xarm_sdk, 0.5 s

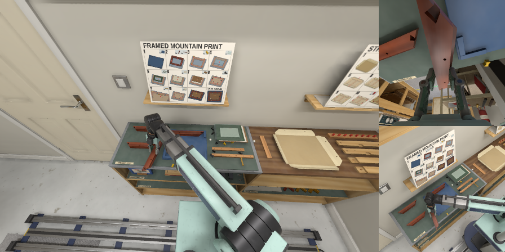R 446 414 81, -26 11 -96, -31 -95 -2, 30. Base. Head 2 50. Camera 32 173 829, 64 3 -77, 4 -100 0
arm.set_servo_cartesian([446.3, 414.1, 81.0, -178.7, 16.3, -17.7])
arm.set_gripper_position(267)
base.move(0.0, 0.0, 0.0)
head.move(2.4, 50.0)

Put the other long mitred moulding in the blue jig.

arm.set_servo_cartesian([449.8, 335.9, 81.7, -179.3, 17.2, 29.8])
arm.set_gripper_position(0)
